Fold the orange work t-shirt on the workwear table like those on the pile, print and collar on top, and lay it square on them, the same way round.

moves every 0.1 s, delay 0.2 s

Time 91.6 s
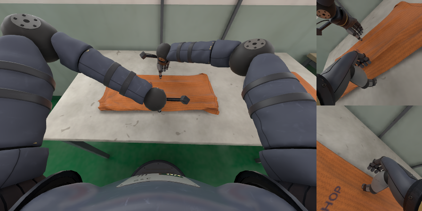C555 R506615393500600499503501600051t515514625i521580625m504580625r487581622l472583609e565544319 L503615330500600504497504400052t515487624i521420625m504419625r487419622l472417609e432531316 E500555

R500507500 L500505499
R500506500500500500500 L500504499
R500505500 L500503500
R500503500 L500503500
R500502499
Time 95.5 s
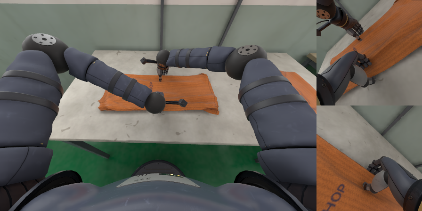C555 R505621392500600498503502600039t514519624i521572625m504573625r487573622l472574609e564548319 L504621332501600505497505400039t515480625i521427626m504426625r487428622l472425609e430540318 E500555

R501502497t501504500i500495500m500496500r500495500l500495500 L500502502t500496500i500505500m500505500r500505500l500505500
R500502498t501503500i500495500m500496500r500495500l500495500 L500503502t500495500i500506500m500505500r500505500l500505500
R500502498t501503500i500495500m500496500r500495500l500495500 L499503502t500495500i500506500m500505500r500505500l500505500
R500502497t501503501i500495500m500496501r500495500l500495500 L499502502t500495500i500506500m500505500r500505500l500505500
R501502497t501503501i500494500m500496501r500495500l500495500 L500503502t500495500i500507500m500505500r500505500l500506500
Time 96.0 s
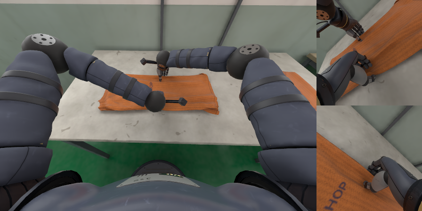C555 R505621391500600498503502600027t514524624i521565625m504567625r487565622l472566609e565547319 L504621333501600505497505400027t515474625i521433626m504432625r487435622l472432609e430540318 E500555

R501502497t501504501i500494500m500495500r500495500l501495500 L500503502t500495500i500507499m500505500r500505500l500506500
R500503497t501505500i500493499m500494499r500494500l501495500 L500502501t500495500i500508499m500505500r500505500l500506500
R500503497t501506500i500493500m500494500r500494500l500495500 L500502501t500495500i500508499m500505500r500505500l500506500
R500503497t501506500i500493500m500494500r500494500l500495500 L500502501t500494500m500505500r500505500l501506500
R501503497t501506500i500493500m500495500r500494500l500495500 L500501501t500494500i500507500m500505500r500505500l501506500
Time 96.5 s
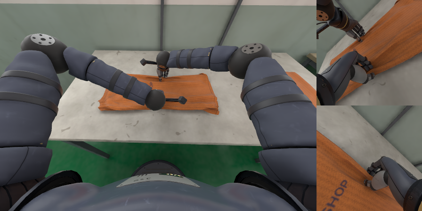C555 R505621389500600499503501600014t514529625i521557626m504560625r487557622l473558609e566546319 L504621335501600505497505400013t515467625i521441626m504439625r487443622l472441609e430540318 E500555

R501504497t501507500i500491498m500494500r500494500l500495500 L500501502t500493500i500507500m500506500r500505500l500506500
R501504497t501508499i499494498m500494499r500494499l500495500 L500502503t500493499i500508498m500506499r500506500l500505500
R500504496t501504499i499496499m500493499 L500502503t500490499i500508498m500506500
Rt501503499m500493499 Lt500494499i499504499m500506500
Rt501510497i500493498m500497498 Lt500494498m500506500
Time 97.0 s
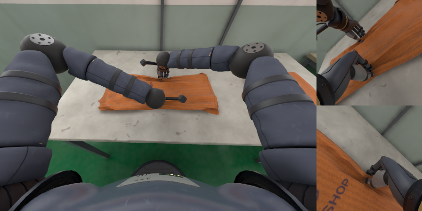C555 R505621388500600499503501600004t514534625i521552626m504553626r487549622l472550609e567546319 L504621336501600504497504400002t515464626i522449626m504445626r487451622l472450610e430540318 E500555

Rt502517495i499490496m501497497 L499501501t500490497i499504498m501503498
Rt503523493i499487495m501495497 Lt501483495i499507497m501503497
L500502500t502476492i499509496m501504497
Rm500494497 Lt502474491i499510496m500505497
Lt502474491
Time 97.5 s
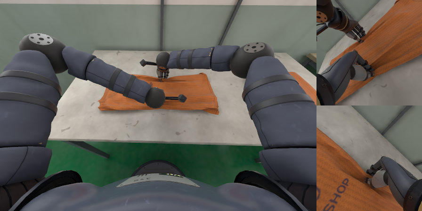C555 R505621388500600499503501600002t514535625i522552626m504552626r487548622l472549609e567546319 L504621336501600504497504400000t515464626i521451625m504448625r487453622l472451610e429540318 E500555

Rt502521492
hold
Ri497486495m501493497
R501503500
R501501500 L499499501
R500499501t502522492 L500496500
R500496501 L500494500
R501493501 L500492499
